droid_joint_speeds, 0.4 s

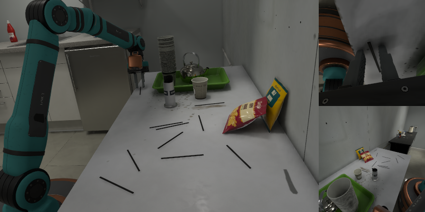R joints -88 24 92 -14 89 153, 144 704 15, 23 -43 -87, 88 47 0, 23. Camera 857 -414 431, -44 81 -38, 89 44 -11

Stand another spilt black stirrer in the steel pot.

[0.03, -0.09, 0.03, 0.05, -0.12, 0.00, 1.00]
